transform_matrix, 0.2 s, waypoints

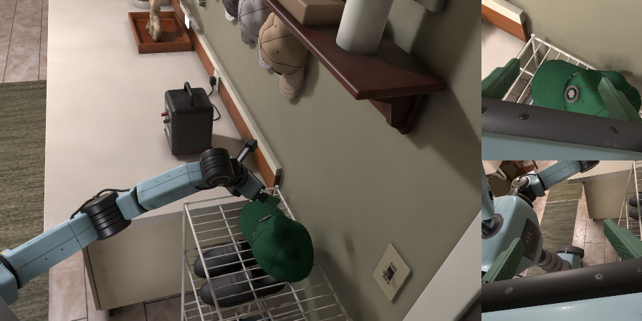R 331 -92 1336, -31 79 -52, 95 29 -12, 110. L 696 404 1144, 70 23 -67, 30 -95 -1, 110. Camera 316 -304 1908, 31 70 -65, 94 -32 10
right matrix: -0.055 0.948 -0.314 0.331 0.534 0.294 0.793 -0.092 0.844 -0.124 -0.522 1.336; gripper: 0.110
left matrix: 0.644 0.299 0.705 0.696 0.193 -0.954 0.228 0.404 0.740 -0.010 -0.672 1.144; gripper: 0.110

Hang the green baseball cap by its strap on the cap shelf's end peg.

right matrix: -0.056 0.948 -0.315 0.331 0.534 0.295 0.793 -0.092 0.844 -0.124 -0.522 1.337
left matrix: 0.643 0.299 0.705 0.710 0.194 -0.954 0.227 0.408 0.741 -0.009 -0.671 1.136
